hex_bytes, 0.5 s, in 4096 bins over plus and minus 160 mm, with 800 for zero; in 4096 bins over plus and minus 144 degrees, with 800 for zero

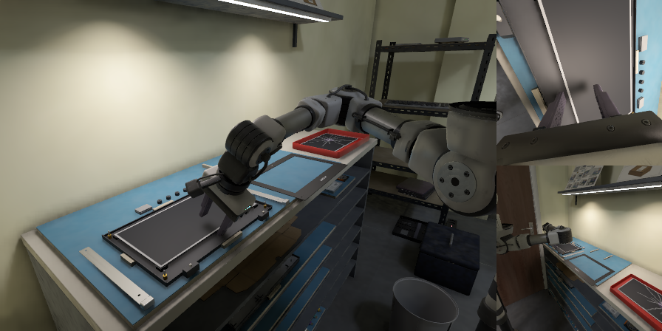R -85 334 527, -37 88 29, -69 -48 54, 50. Base. Camera 376, -1 36 93, 100 2 0

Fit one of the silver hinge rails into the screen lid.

7238D16C0868813721B91800800800
